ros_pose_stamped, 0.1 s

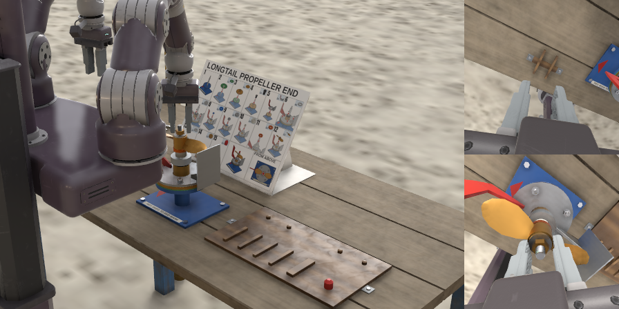R 432 102 219, 0 1 -100, 71 -71 -1, 30. L 401 414 307, 0 0 -100, 26 -96 0, 30. Base. Camera -705 -1216 945, 64 64 -42, 71 -71 0
right_pose: {position: {x: 0.4321, y: 0.1016, z: 0.2195}, orientation: {x: -0.924, y: -0.382, z: 0.000, w: 0.003}}
right_gripper: {position: 0.0301}
left_pose: {position: {x: 0.4009, y: 0.4139, z: 0.3073}, orientation: {x: -0.991, y: -0.132, z: -0.001, w: 0.000}}
left_gripper: {position: 0.0302}
base: {forward: 0.0000, left: 0.0000, turn_left: 0.000}

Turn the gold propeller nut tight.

right_pose: {position: {x: 0.4313, y: 0.1023, z: 0.2195}, orientation: {x: -0.796, y: -0.605, z: -0.003, w: 0.005}}
left_pose: {position: {x: 0.4011, y: 0.4142, z: 0.3072}, orientation: {x: -0.991, y: -0.132, z: 0.000, w: 0.001}}
base: {forward: 0.0000, left: 0.0001, turn_left: 0.000}
